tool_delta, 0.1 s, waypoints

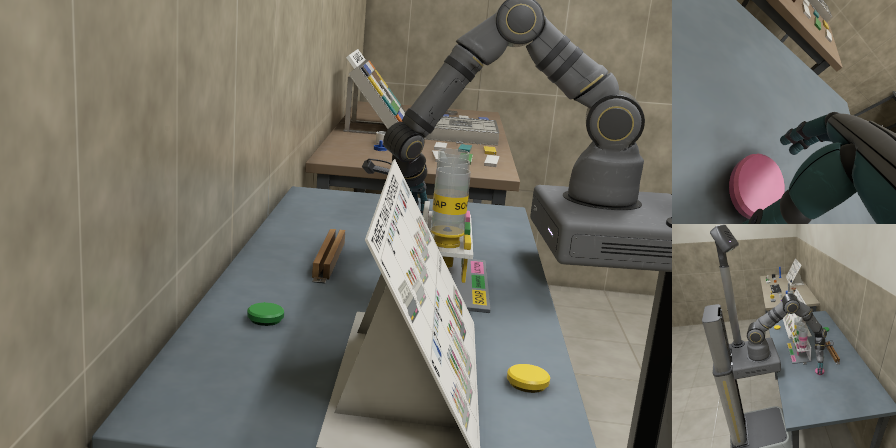R 189 497 1701, 0 100 0, 47 0 88, 79, tips 13 -7 104, 20 85 105, 5 85 106. Base. Camera 539, 2 29 96, 100 -6 0

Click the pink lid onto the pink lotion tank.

R500500503500500500501t500500500i500501500m500500500 B501501500
